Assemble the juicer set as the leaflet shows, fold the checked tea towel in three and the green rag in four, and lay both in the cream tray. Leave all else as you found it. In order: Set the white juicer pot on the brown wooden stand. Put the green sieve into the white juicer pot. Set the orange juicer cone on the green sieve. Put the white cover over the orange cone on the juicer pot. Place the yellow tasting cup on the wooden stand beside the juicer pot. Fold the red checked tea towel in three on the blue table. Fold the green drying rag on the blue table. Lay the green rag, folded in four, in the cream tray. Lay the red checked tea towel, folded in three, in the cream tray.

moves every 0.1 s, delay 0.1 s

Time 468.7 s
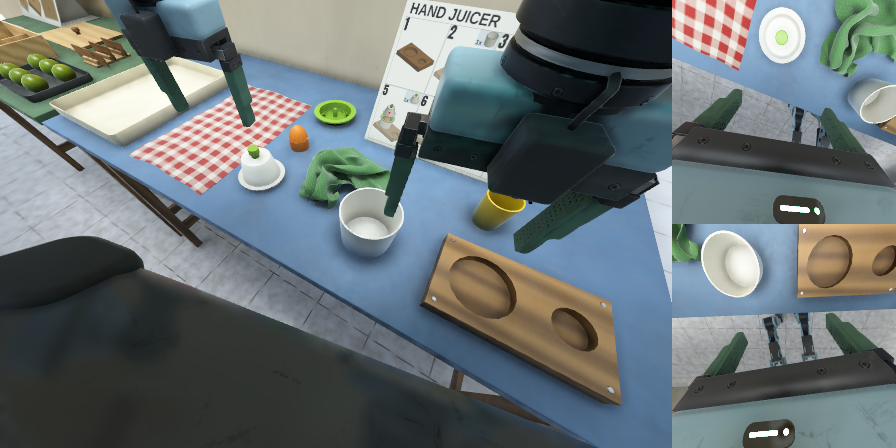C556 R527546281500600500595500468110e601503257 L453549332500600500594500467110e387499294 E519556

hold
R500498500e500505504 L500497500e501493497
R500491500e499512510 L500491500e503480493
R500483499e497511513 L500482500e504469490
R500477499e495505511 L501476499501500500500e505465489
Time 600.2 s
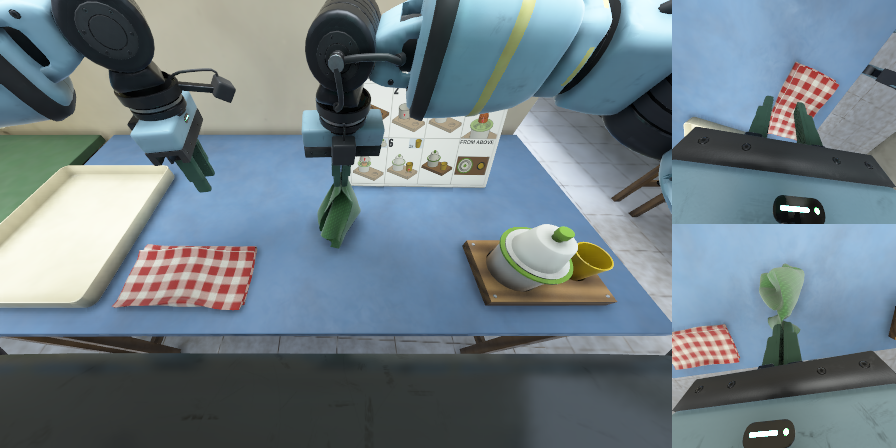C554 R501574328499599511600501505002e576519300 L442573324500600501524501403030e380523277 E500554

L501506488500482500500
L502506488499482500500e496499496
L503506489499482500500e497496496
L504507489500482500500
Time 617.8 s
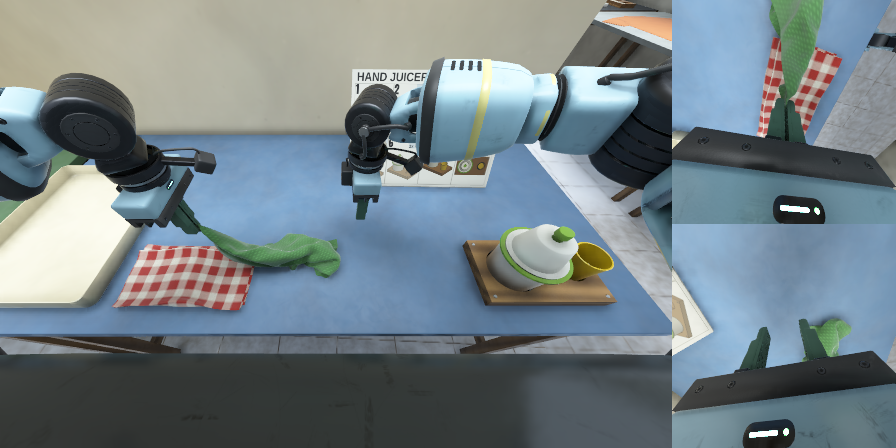C554 R513600333495600500501500400033e587529299 L434586311500600500496500400002e372527268 E500554

R513494488500500517500 L523466505500517500500e515481513
R513493487500500518500 L524464505500518500500e518480514
R513493486500500518500 L525464505500518500500
R514493486500500518500 L525464504499518499500
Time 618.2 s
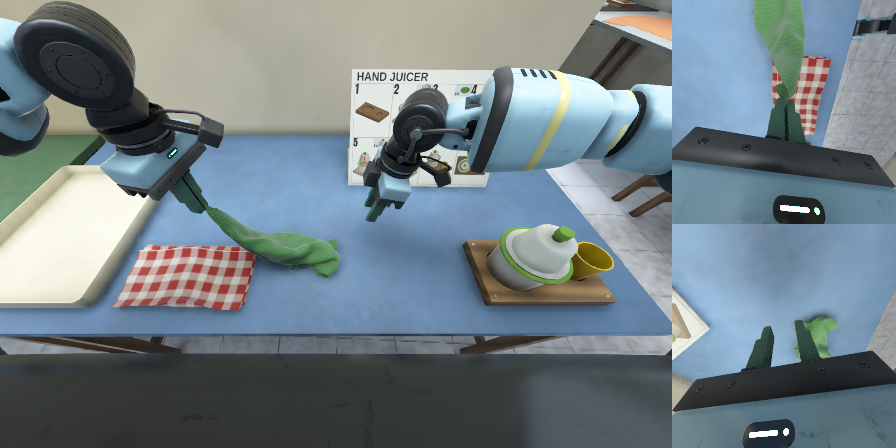C554 R519597328470596500501501400030e606534292 L444572313500600500471500404002e379518274 E500554

R514492486500500518500 L524464504499518499500
R513492486499500518500 L520470504500518500500
R513492487499500517500 L516476504500518500500
R510494490500500513500 L513479504500518500500e513489506
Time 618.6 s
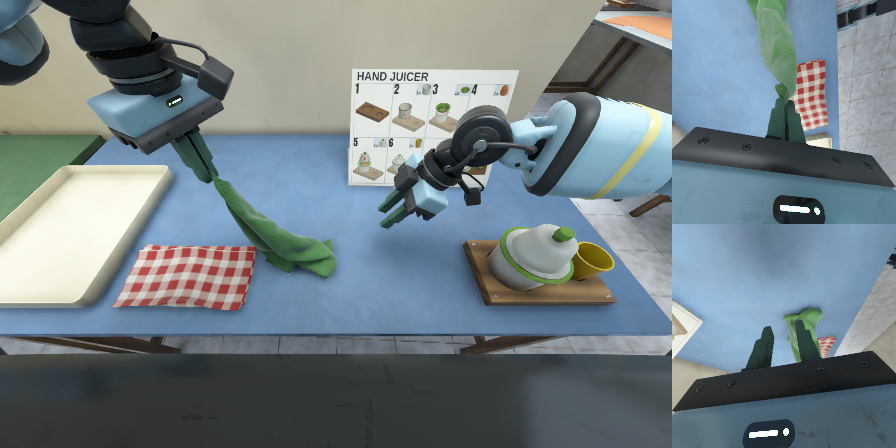C554 R525593322446584500500500400030e622541280 L453557315500600500446500416002e387513279 E500554

R507496493500500509500 L512481503500518500500
R503498497500500505500 L512481503500518500500
R501500499500499502500 L512482504500518500500
L512481504501518500500
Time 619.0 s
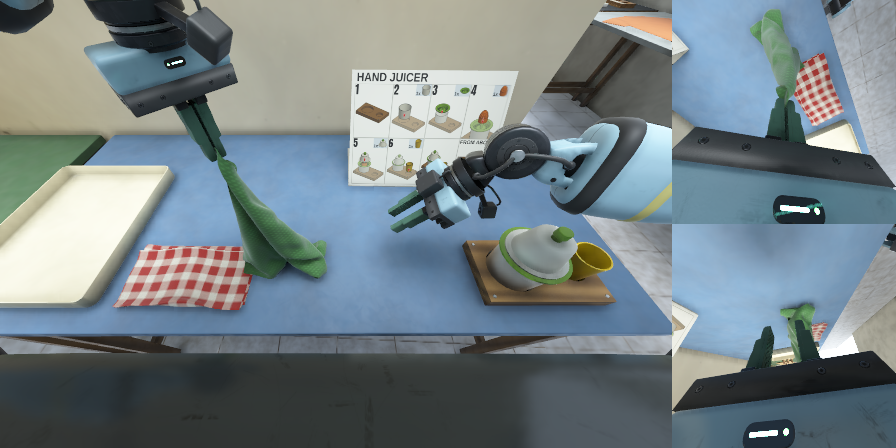C554 R527592320436577500500501400030e626543275 L459549317500600500425500434002e393509282 E500554

L512481503500518500500
L513481503500518500500e514491504
L513481503500518500500
L512481503500517500500
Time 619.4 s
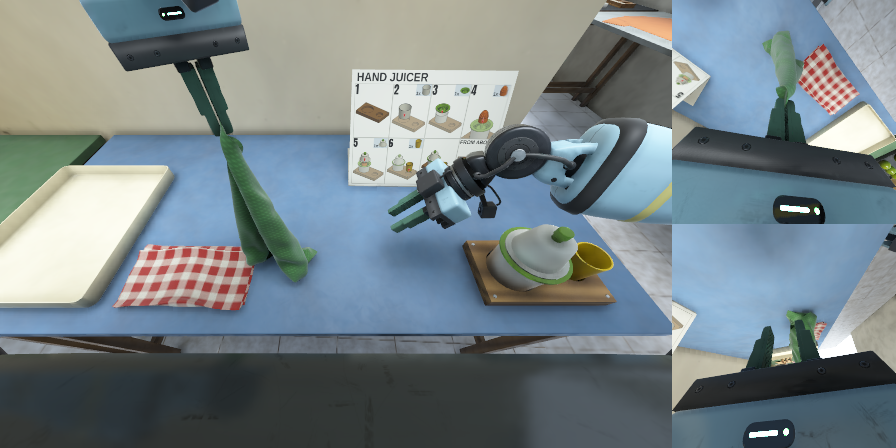C554 R527592319436577500501500400030e626543275 L465540318500600500410500457002e399506285 E500554

L512481503500517499500
L512481503500518500500
L512481504500518500500e516487500
L512481504500518500500e516482497
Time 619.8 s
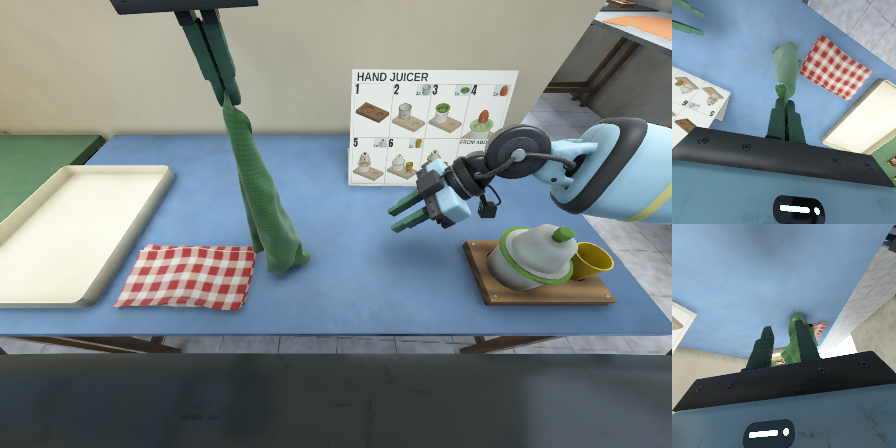C554 R527592319436577500501500400030e626543275 L470532320500600500402500483002e407502286 E500554

L512482503501517500500e515486498
L509486502501513500500
L506491501500509500500
L503495501500505500500
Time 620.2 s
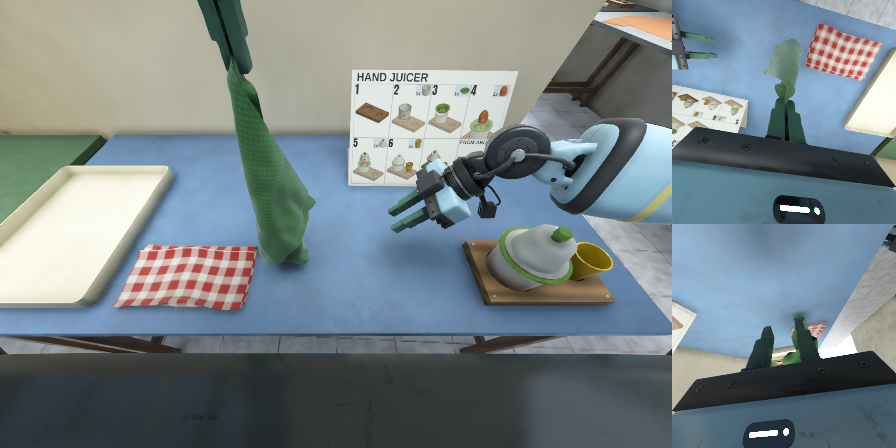C554 R527592319436577500501500400030e626543275 L474525321500600500400500505002e412498286 E500554

hold
hold
hold
hold
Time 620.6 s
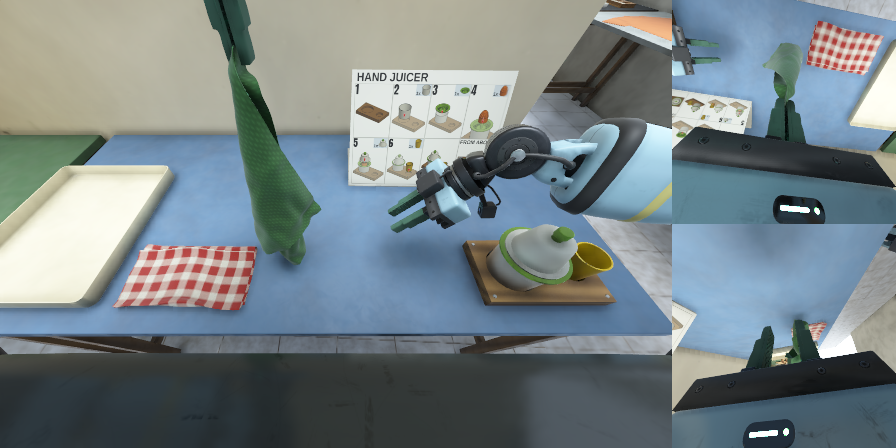C554 R527592319436577500501500400030e626543275 L475524321500600500400500508002e412498286 E500554

hold
hold
hold
hold
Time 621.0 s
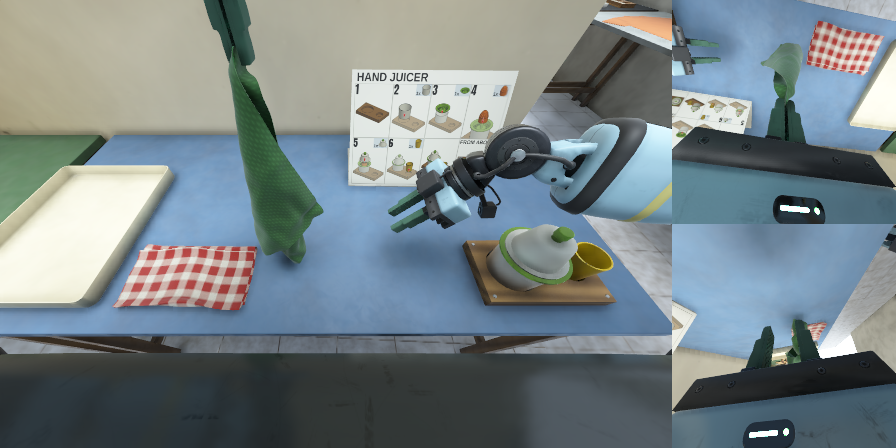C554 R527592319436577500501500400030e626543275 L475524321500600500400500508002e412498286 E500554

hold
hold
hold
hold
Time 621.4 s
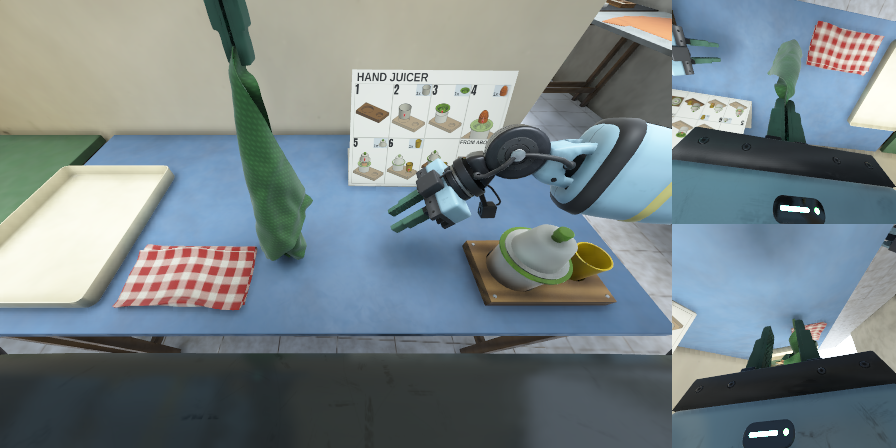C554 R527592319436577500501500400030e626543275 L475524321500600500400500507002e412498286 E500554

hold
hold
hold
hold
